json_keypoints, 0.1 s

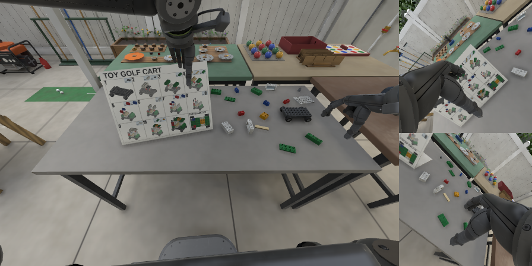R 383 -416 988, -1 1 -100, 100 0 -1, 74, tips 13 -3 105, 20 83 105, 5 84 105, -8 34 56, -18 33 50. L 516 -4 1086, 0 0 -100, -100 0 0, 81, tips 13 10 103, 18 -89 104, 3 -90 105, -11 -90 102, -24 -88 86. Base. Head -4 49. Camera 130 -8 1273, 66 -5 -75, -7 -100 0
{"right": {"points": [383.8, -416.8, 1108.2, 336.0, -416.0, 988.5, 430.3, -415.9, 988.0], "thumb": [12.8, -3.5, 104.7], "index": [19.8, 82.7, 105.3], "middle": [5.2, 84.1, 105.3], "ring": [-8.3, 33.8, 55.7], "little": [-17.8, 33.1, 50.0]}, "left": {"points": [516.2, -4.6, 1205.7, 465.7, -4.3, 1085.8, 566.3, -4.3, 1085.6], "thumb": [12.7, 10.3, 103.3], "index": [17.7, -89.0, 104.3], "middle": [3.3, -89.5, 105.2], "ring": [-10.5, -90.1, 102.1], "little": [-23.7, -87.9, 85.7]}, "base": [0.0, 0.0, 0.000], "head": [-0.074, 0.852]}

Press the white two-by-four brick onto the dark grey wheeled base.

{"right": {"points": [406.6, -429.2, 1049.9, 358.7, -429.0, 929.9, 454.2, -429.0, 929.8], "thumb": [12.8, -4.9, 104.3], "index": [19.8, 82.8, 105.2], "middle": [5.2, 83.7, 105.3], "ring": [-8.5, 34.2, 55.8], "little": [-17.2, 33.2, 50.5]}, "left": {"points": [515.9, -4.2, 1205.8, 465.4, -4.0, 1085.9, 566.0, -4.0, 1085.8]}}
